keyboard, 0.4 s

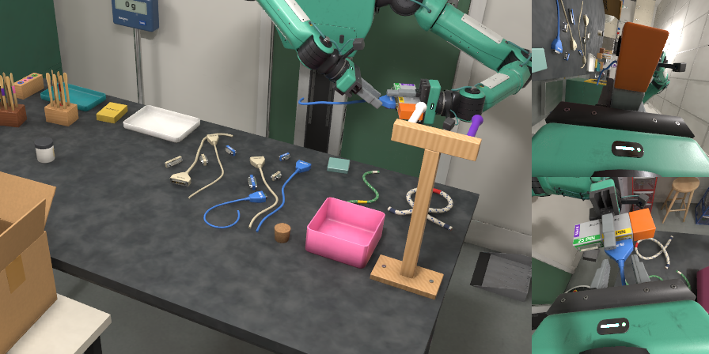R 323 763 1583, 81 58 -4, -6 1 -100, 41. L 364 768 1593, -100 -1 6, 1 -100 0, 26. Camera 1003, 2 54 84, 100 -4 0

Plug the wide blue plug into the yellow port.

R> d3 x1 L> x25
